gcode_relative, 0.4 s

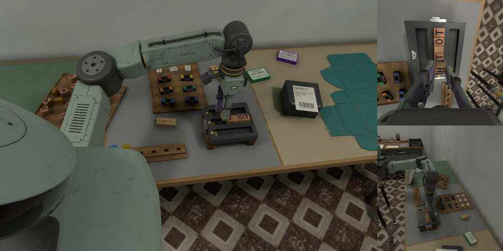R 573 -419 122, -15 -1 -99, -99 -6 15, 23. Base. Camera -33 -188 865, 59 -12 -80, -11 -99 7

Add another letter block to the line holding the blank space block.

G91 G1 X-0.1 Y0.4 Z-11.7 A-0.1 B-0.2 C-0.2 S18.6
